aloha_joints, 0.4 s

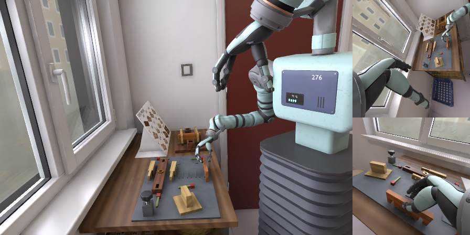R joints -33 23 15 127 67 -59 38, 276 -334 82, 20 54 -82, 92 -38 -3, 22, tips 12 22 104, 18 58 106, 3 54 105. L joints 102 68 -68 91 147 -85 4, 479 139 494, 0 0 -100, -34 94 0, 81, tips 13 10 103, 18 -89 104, 3 -90 105. Torso joints 317. Base. Camera 772 461 557, -40 -88 -27, -90 43 -8
[1.780, 1.182, -1.182, 1.587, 2.573, -1.486, 0.064, 1.00, 0.013, 0.010, 0.103, 0.018, -0.089, 0.104, 0.003, -0.090, 0.105, -0.578, 0.402, 0.262, 2.216, 1.175, -1.038, 0.662, 0.27, 0.012, 0.022, 0.104, 0.018, 0.058, 0.106, 0.003, 0.054, 0.105, 0.317, 0.000, 0.000, 0.000]

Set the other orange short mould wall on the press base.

[1.780, 1.181, -1.182, 1.586, 2.573, -1.486, 0.063, 1.00, 0.013, 0.010, 0.103, 0.018, -0.089, 0.104, 0.003, -0.090, 0.105, -0.575, 0.400, 0.259, 2.199, 1.176, -1.026, 0.646, 0.27, 0.012, 0.022, 0.105, 0.018, 0.058, 0.106, 0.003, 0.054, 0.105, 0.317, 0.000, 0.000, 0.000]
